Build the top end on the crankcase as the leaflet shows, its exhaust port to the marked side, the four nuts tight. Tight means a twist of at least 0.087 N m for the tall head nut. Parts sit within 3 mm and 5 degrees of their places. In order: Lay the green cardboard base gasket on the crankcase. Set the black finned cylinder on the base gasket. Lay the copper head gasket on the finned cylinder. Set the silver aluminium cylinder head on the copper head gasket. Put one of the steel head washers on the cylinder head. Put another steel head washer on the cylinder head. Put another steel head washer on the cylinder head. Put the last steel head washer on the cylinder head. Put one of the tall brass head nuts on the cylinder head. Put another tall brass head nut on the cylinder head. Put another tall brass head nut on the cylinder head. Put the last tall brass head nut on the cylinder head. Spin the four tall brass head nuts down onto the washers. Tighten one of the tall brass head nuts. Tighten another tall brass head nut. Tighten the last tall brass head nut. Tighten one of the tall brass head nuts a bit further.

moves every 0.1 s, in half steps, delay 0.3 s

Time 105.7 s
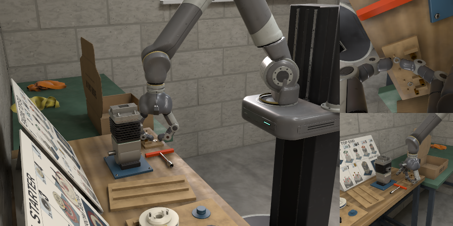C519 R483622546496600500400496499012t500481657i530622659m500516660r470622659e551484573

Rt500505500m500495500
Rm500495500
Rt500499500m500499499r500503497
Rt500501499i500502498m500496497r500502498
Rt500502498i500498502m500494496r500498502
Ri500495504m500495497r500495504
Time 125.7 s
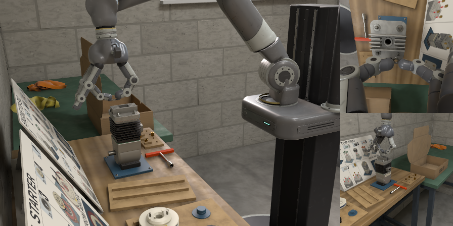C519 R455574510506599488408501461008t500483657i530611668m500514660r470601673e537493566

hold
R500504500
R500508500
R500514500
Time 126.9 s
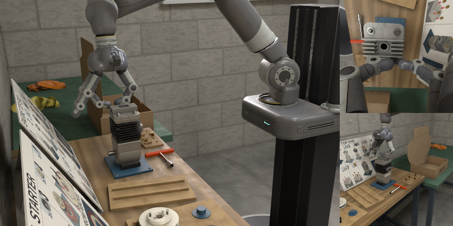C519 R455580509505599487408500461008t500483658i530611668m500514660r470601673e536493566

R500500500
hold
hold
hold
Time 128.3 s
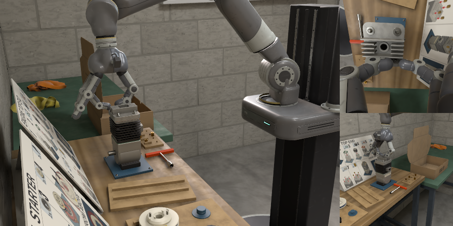C519 R455580509505599487408500461011t500481658i530612667m500516660r470603672e536493566

R503484505r500506496
R507474513r500507495
R516472530502502501500i500505496r500507494
R527480548504504499500i500505496
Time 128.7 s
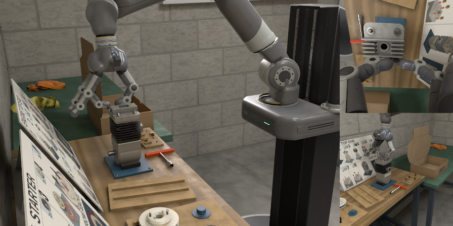C519 R455578509505599487408500461012t500481657i530616664m500516660r470617664e537493566

R535498568504504499500i500505496r500504496
R543518583506506502500i500505496
R546536588506506502500
R546548586506506500500r500505496
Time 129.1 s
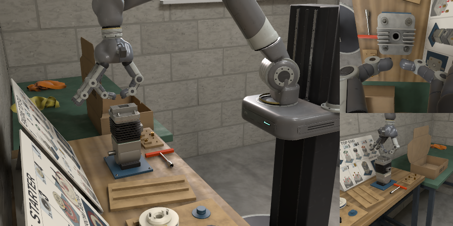C519 R461575520504599489407500463012t500481657i530621660m500516660r470621660e545487570

R543558583506506500500i500502498
R541564578508506502500r500503497
R539572571508506502500
R535580563506506500500e505498516
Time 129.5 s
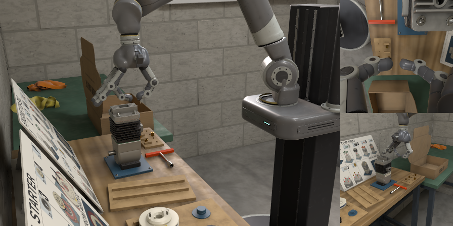C519 R471585539503600493405500468012t500481657i530623659m500516660r470624658e556481574

R527580553506506502500
R521574540506506502500
R514556523i500503497
R505538510504502501500
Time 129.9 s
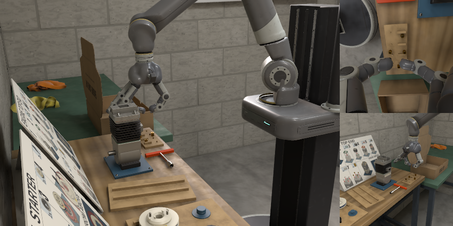C519 R478603554501600498404500472012t500481657i530623659m500516660r470625657e558481577

R503520505
R502506501
hold
hold
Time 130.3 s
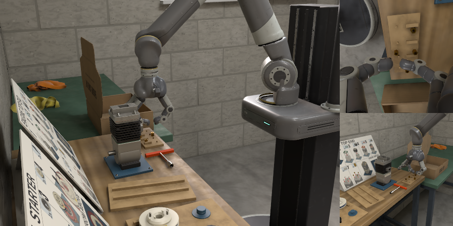C519 R480612557500600500403500475012t500481657i530622659m500516660r470625657e555482578

R500506500
R500512500
R500520500500502500500
R500526500
R500528500
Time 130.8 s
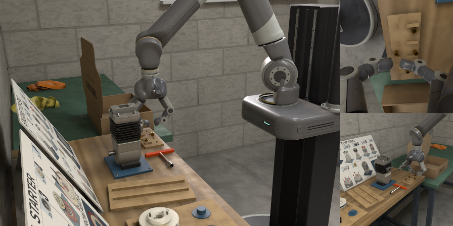C519 R480613557500600500403500475012t500481657i530622659m500516660r470625657e554482578

R500522500
R500514500
R500506500
R499502502
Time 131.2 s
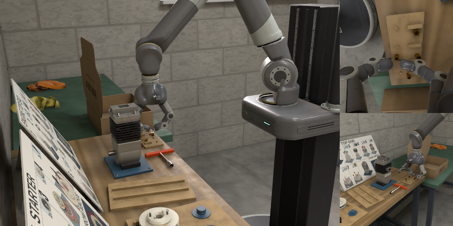C519 R480618557500600500403500475012t500481657i530622659m500516660r470625657e552484578

hold
R500500500
hold
Rt500504500i500502498m500496500
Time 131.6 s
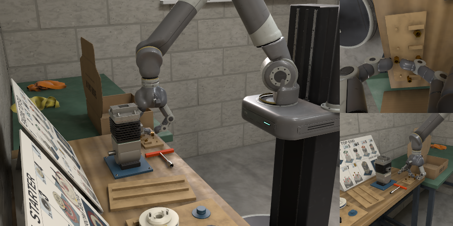C519 R480620557500600500403500476012t500481657i530622659m500516660r470625657e550484578

Rt500505500
Rm500496500
Rt500504500i500503497m500495500
Rt500503500
Rt500499500m500499499r500499501
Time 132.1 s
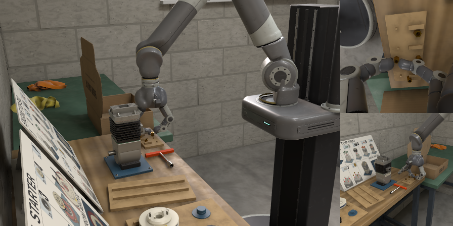C519 R480620557500600500403500476005t500485657i530621660m500513660r470625657e550484578

Rt500501498i500501499m500496497r500496503
Ri500499501r500493506
Rt500503498i500497502m500496498r500492506
R500498500t500504498i500496503m500495498r500492506
R500494500i500495504m500494498r500492506
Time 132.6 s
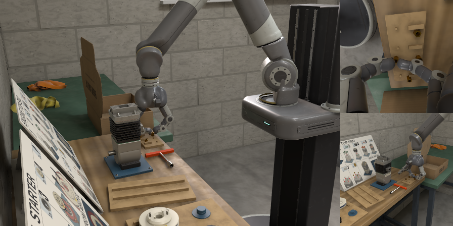C519 R480620557500600500403500475003t500485658i530620661m500511659r470622659e550484578

R500486500t500505498i500492506m500493497r500492505
R500478500i500492506r500492505
R500472500r500492505
R500472500i500497502r500492505
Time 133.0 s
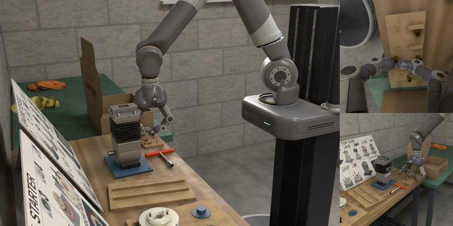C519 R480619557500600500403500475003t500485658i530615665m500511660r470613666e551484578

R500478500t500505497r500492504
R500484500r500491504
hold
Ri500498501r500496502
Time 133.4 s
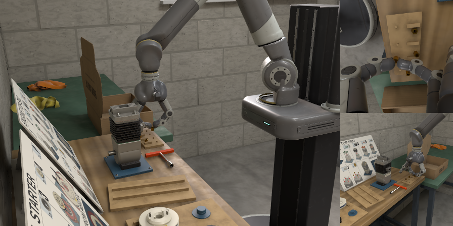C519 R480613557500600500403500475003t500485658i530608670m500511660r470603672e555482578

hold
hold
R501488498i500497502
R499472496
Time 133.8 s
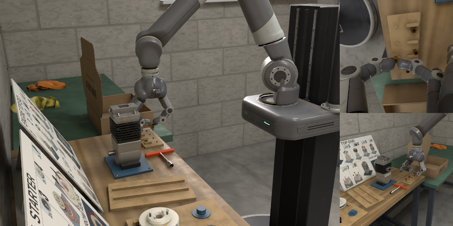C519 R480612557500600500403500476003t500485658i530606671m500511660r470595676e556482577

R497452489500496500500
R493434481i500500499
R489418469500494500500
R486412458500492500500i500499500
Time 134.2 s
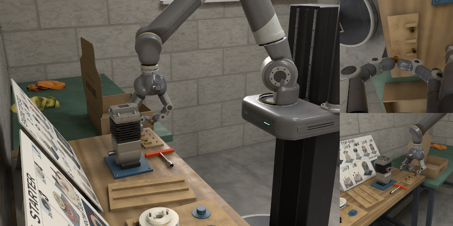C519 R480606556500600500403500474003t500485658i530603673m500511660r470595676e559480577

R481416446501494498500i500495502
R478422436501494498500i500494503
R477432428500494500500
R475438421500494500500i500495502
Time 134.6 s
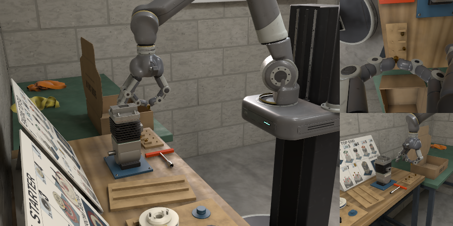C519 R477587547500600500405500470003t500485658i530602673m500511660r470595676e564479574

R472450416500492500500
R471464413498492499500e450520486
R474480423498494499500
R478496436500496500500
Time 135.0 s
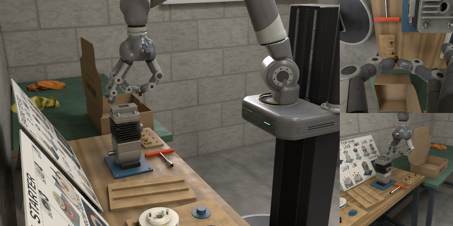C519 R471573530499600500406500465003t500485658i530595676m500511660r470595676e559481570

R485506453500496500500
R491510474
R497506491
hold
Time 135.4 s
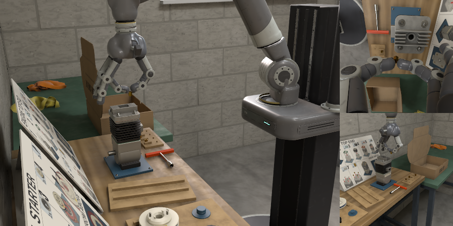C519 R466571515500600500408500461003t500485658i530594676m500511660r470595676e549485567

hold
hold
R500502500
R500504500
R500510500
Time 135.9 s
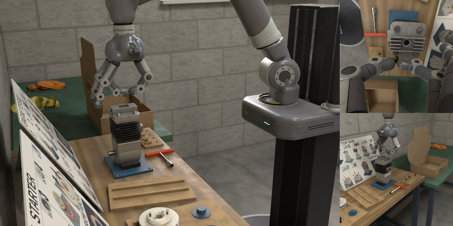C519 R466571514500600500408500461003t500485658i530594676m500511660r470595676e548486566

R500514500
R500516500
R500516500
R499512502
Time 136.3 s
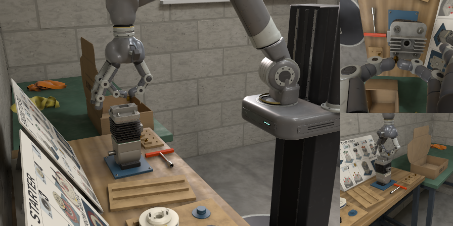C519 R466574514500600500408500461003t500485658i530594676m500511660r470595676e548486566

R501508503
R502506501
hold
hold
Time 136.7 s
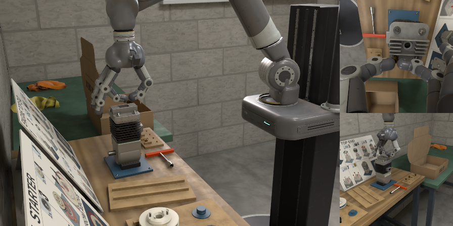C519 R466576514500600500408500461003t500485658i530594676m500511660r470595676e547486566

Rt500504498m500495498
Rt500501499m500498499
Rt500499500m500501500
Rt500498500m500502500
Rt500496500m500504500
Rt500496500m500504500
Ri500514493m500503500r500514493
Ri500517491m500502500r500517491
Ri500517490r500517490
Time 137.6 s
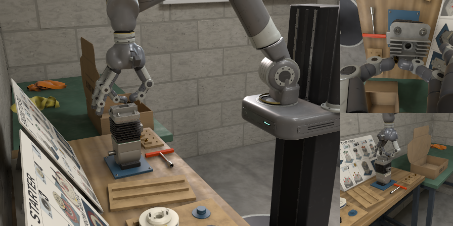C519 R466577514500600500408500461006t500484658i530594676m500513660r470595676e547486566

Ri500516489r500516489
Ri500513490r500513490
R500496500i500510492r500509493
R499490502r500505496
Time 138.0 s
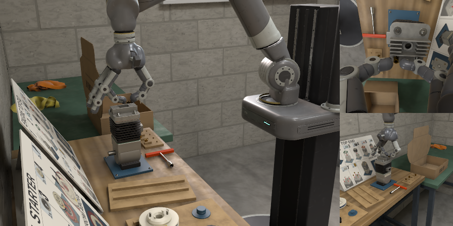C519 R466577514500600500408500461012t500481658i530610668m500516660r470610668e547486566

R500484515
R501480530500498500500
R503486551
R505496571500498500500
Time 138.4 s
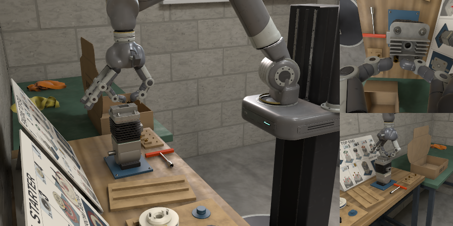C519 R466575514500600500408500461012t500481658i530624658m500517660r470624657e548486567

R504516587500496500500
R504534595
R504546595501498498500
R505554592501498498500
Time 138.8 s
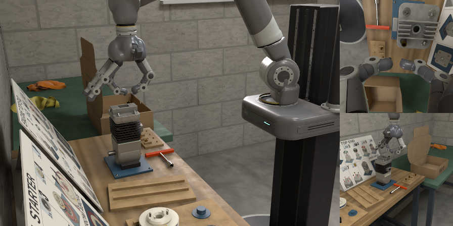C519 R467573527499600500409499459012t500481658i530624657m500517660r470625657e554482572

R504562587500496500500
R505568583
R504574575502498501500
R503580564502496501500
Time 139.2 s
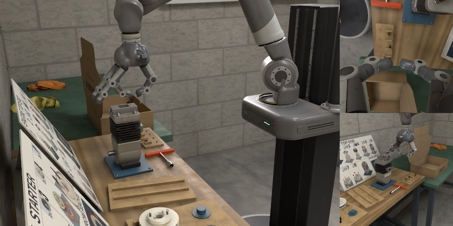C519 R467583546500600500409500458012t500481658i530624657m500517660r470625657e556482576

R503578549e473514525
R503568537500498500500
R502550521
R501532509
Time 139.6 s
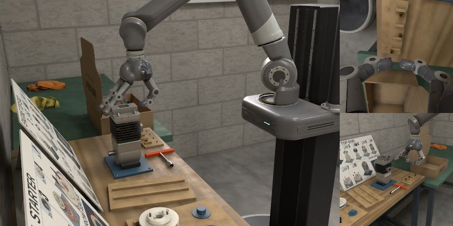C519 R468602564500600500411500455012t500481658i530624657m500517660r470625657e551484582

R499514502
hold
hold
R500506500
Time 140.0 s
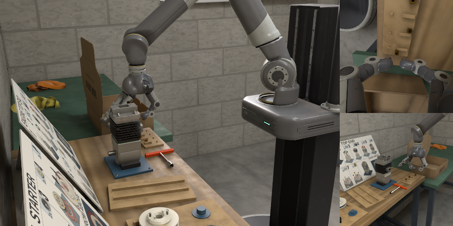C519 R469612568501600500411500454012t500481658i530624657m500517660r470625657e548486584

R500512500
R500520500500502500500
R500528500500504500500
R499528502
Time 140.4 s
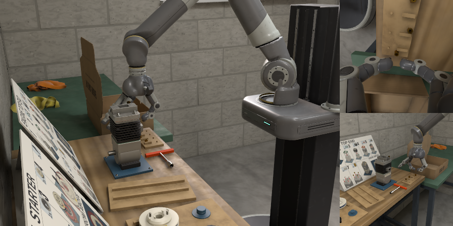C519 R469613568500600500411500454012t500481658i530624657m500517660r470625657e547486584

R499522502
R502514501
R502508501
hold
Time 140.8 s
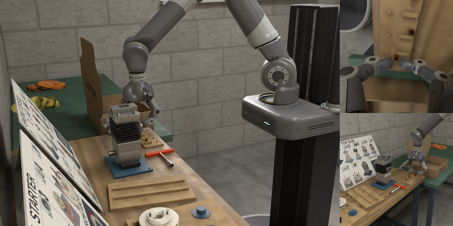C519 R468619568500600500410500456012t500481658i530624657m500517660r470625657e544488584

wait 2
Rt500505500m500495500
hold
Rm500495500
Rt500504500m500495500
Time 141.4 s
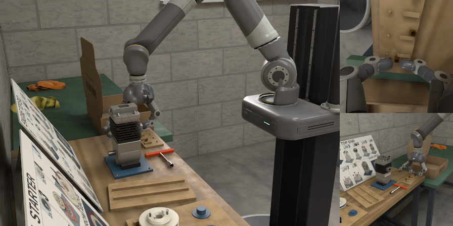C519 R469620568500600500410500456012t500481658i530624657m500517660r470625657e544488584

Rt500499500m500499499
Rt500501499i500498501m500496498r500499501
Rt500501498i500493506m500495497r500496504
Rt500503498i500493506r500494505
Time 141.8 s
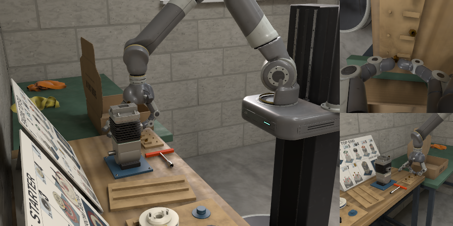C519 R469620568500600500410500456003t500485658i530624657m500512660r470625657e544488584

Ri500493505m500495498r500493506
R500498500t500504498i500492506r500493506
R500492500t500505498i500492505m500494497r500492506
R500482500t500505497i500492505m500493496
R500474500i500492505r500495504
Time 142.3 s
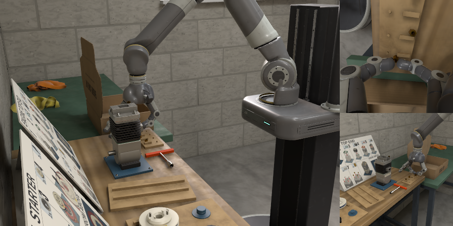C519 R469620568500600500410500456003t500485658i530615664m500511660r470618663e544488584

R500470500t500505497i500492505r500494504
R500474500i500492505
R501482498i500491504
R500488500i500493503r500497502
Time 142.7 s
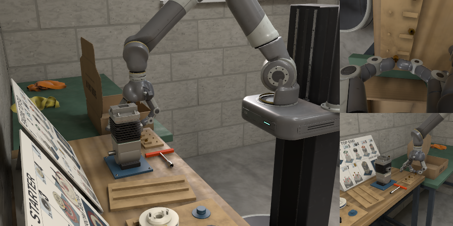C519 R469616568500600500410500456003t500485658i530607670m500511660r470611668e546487584

R500494500
hold
hold
R499488496
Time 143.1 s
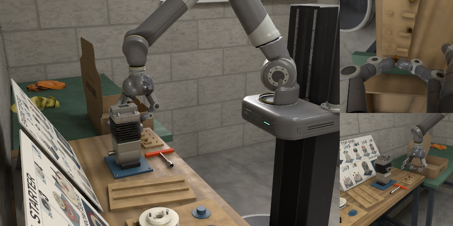C519 R469612568500600500410500456003t500485658i530596675m500511660r470606672e548486584

R498472487500502500500
R496452472
R495438456
R494426439500502500500
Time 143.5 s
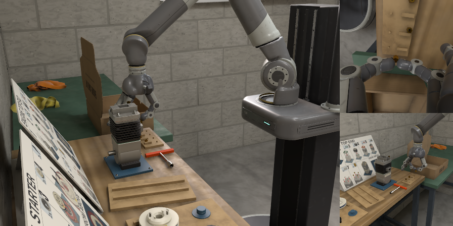C519 R468610568500600500410500456003t500485658i530595676m500511660r470604672e549485583

R492420424
R490422413500502500500
R489430408
R488436404501502498500
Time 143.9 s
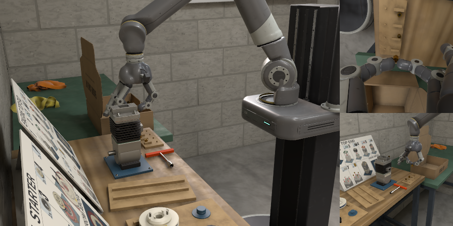C519 R467597559500600500410500457003t500485658i530595676m500511660r470604672e553483579

R489440400
R488444398500502500500
R487450395e467518471
R487462393500502500500e458524466
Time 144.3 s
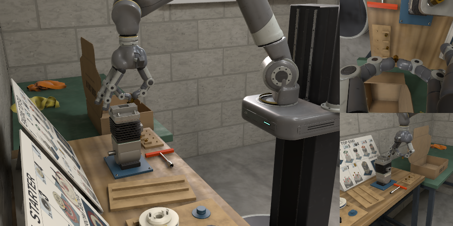C519 R465579535500600500409500459003t500485658i530595676m500511660r470604672e552483572

R487476395
R489494408
R492508426498502499500
R494514452
